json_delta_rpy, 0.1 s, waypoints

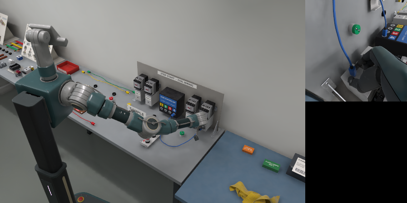R 547 -617 79, 64 -38 -67, 19 92 -34, 10, tips 18 30 124, 16 65 126, 7 45 64, -10 42 56, -22 41 51. Base. Camera -727 -904 1255, 72 35 -61, 42 -91 -2

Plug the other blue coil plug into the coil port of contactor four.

{"arm": {"position": {"x": -2.7, "y": 1.0, "z": 0.0}, "rotation": {"roll": 0.3, "pitch": -0.5, "yaw": -0.5}, "grip": 0.11, "thumb": {"thumb_x": -1.4, "thumb_y": -2.0, "thumb_z": 0.0}, "index": {"index_x": -1.0, "index_y": 0.0, "index_z": -0.2}, "middle": {"middle_x": 0.0, "middle_y": -1.3, "middle_z": 9.3}, "ring": {"ring_x": 0.0, "ring_y": -1.7, "ring_z": 8.4}, "little": {"little_x": 0.9, "little_y": -2.7, "little_z": 6.5}}}
